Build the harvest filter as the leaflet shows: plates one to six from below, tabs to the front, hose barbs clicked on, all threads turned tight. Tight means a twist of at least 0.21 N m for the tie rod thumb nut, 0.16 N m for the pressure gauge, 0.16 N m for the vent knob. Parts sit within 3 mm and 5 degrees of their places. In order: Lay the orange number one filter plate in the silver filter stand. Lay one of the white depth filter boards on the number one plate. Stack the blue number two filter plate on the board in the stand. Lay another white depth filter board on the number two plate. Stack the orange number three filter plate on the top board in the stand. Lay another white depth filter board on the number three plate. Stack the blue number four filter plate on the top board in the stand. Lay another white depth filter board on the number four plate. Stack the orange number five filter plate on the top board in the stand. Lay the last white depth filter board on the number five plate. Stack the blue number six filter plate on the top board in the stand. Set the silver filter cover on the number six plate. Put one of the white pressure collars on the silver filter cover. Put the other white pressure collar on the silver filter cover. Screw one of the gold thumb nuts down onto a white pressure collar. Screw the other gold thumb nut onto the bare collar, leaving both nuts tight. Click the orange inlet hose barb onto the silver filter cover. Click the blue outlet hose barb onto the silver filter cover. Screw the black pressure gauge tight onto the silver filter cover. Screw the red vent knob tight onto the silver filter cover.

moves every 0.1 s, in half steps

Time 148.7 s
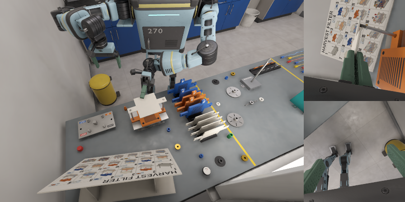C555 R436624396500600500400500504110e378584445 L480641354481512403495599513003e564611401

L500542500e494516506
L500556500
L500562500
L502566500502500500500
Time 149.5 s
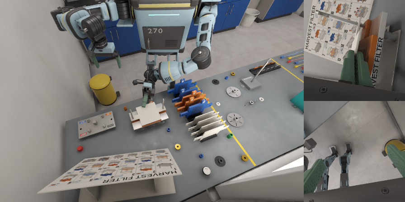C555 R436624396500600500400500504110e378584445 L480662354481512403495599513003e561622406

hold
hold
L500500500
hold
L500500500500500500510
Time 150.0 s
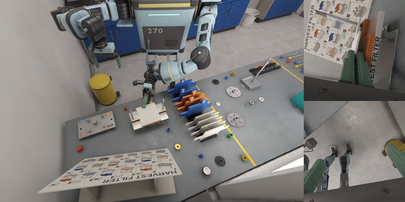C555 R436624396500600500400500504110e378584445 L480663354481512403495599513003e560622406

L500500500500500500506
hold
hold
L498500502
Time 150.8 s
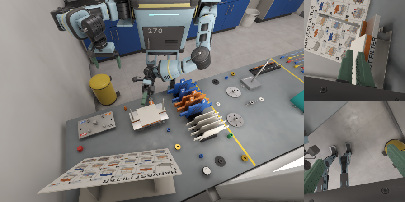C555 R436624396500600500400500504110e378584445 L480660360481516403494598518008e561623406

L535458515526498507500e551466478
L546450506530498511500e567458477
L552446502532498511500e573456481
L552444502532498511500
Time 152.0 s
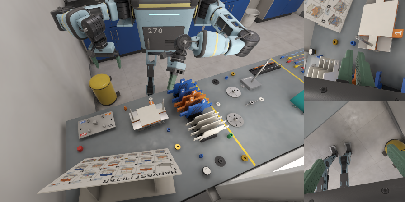C555 R436624396500600500400500504110e378584445 L517632361473574438473556578008e606601405

L580496489532498511500
L583504486534498511500
L585510486534500511500
L585510486534500511500
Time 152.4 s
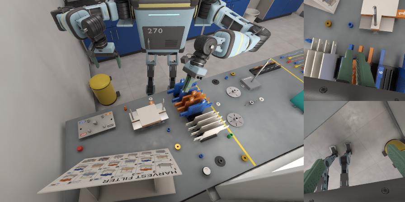C555 R436624396500600500400500504110e378584445 L535633358467585458469532589008e621600412

L585510486534498511500e545492532
L583510486532498511500
L581516486530498509500
L574528489528498509500
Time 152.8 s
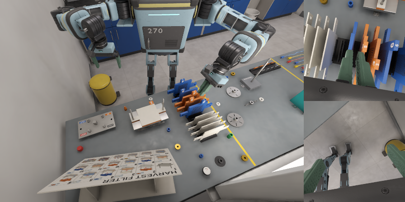C555 R436624396500600500400500504110e378584445 L554636355461590479466507594008e630599419

L548538492520498505500
L522546497510500502500
L506530500
hold
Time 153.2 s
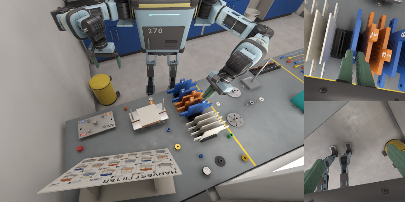C555 R436624396500600500400500504110e378584445 L558643354459590486466500594008e631603421

hold
hold
L498500500500500500514
hold
L500500500
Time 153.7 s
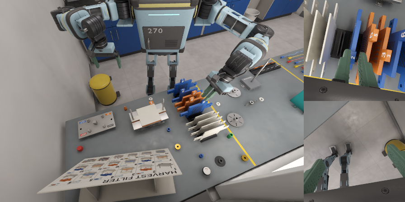C555 R436624396500600500400500504110e378584445 L558643354459590485466500594021e631603420

hold
L500504500
L500516500
L500528500
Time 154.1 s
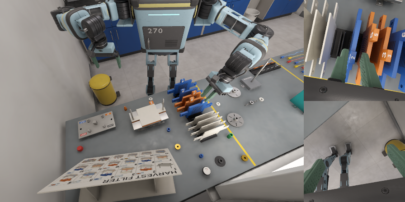C555 R436624396500600500400500504110e378584445 L558645354460590485466500594022e631603421

L500536500
L500536500
L500522500
hold
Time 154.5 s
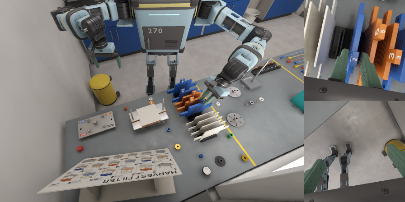C555 R436624396500600500400500504110e378584445 L558651354459590485466500594022e631606421

hold
L500500500500500500478
hold
hold
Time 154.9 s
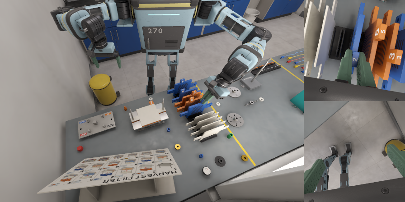C555 R436624396500600500400500504110e378584445 L558651354459590485466500594009e631606421

hold
L500494500
L500468500
L498436498e502468494
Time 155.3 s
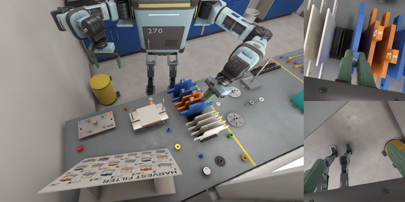C555 R436624396500600500400500504110e378584445 L558647354459590485466500594009e631605421

L496412498e500458490
L494400498e495458488
L488394499498500500500e489458486
L482396499494500500500e487458487
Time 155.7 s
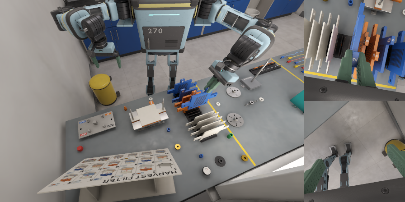C555 R436624396500600500400500504110e378584445 L556624354460590484466501594009e630596418

L470414505484500495500
L460440512474500491500
L455464514468500489500
L455488514465500487500
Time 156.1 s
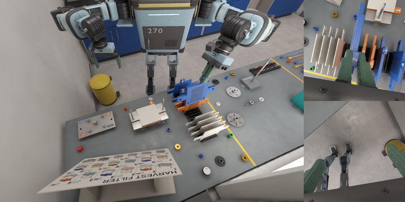C555 R436624396500600500400500504110e378584445 L548613356466588466467523591009e628589416

L453500514465500487500
L455502514465500487500
L455500514465500487500
L455502514467500487500
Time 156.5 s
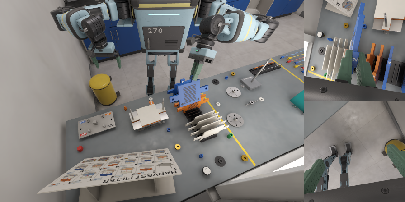C555 R436624396500600500400500504110e378584445 L538614359475578443470550581009e624589414

L455504514467500487500e471496479
L456508512465500487500e465498477
L454508510465500487500
L452510510465500487500
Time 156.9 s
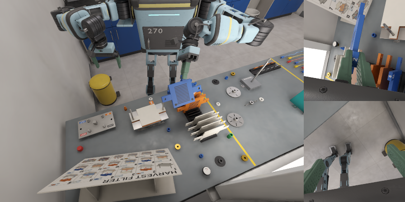C555 R436624396500600500400500504110e378584445 L528615362482563424476572565009e616589409

L448516508465500485500
L442520507465500485500
L434526503465500487500
L428532499465500487500e409522474
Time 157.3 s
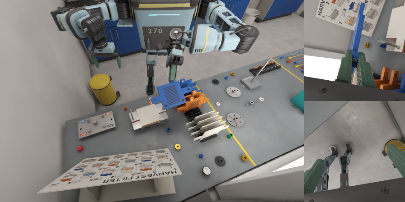C555 R436624396500600500400500504110e378584445 L514621363487542410484588544009e600594402

L422538497465500487500e399524478
L416542498465500487500e391530485
L414546496465500487500e392534493
L418544494467500487500e396534503
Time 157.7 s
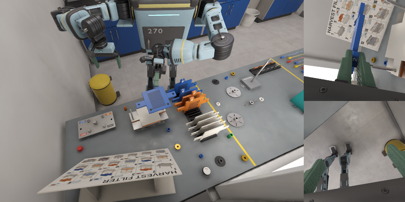C555 R436624396500600500400500504110e378584445 L495630362490518402493598519009e577600399

L432536493474500489500e416528508
L450528494482502493500
L474514497490502496500
hold
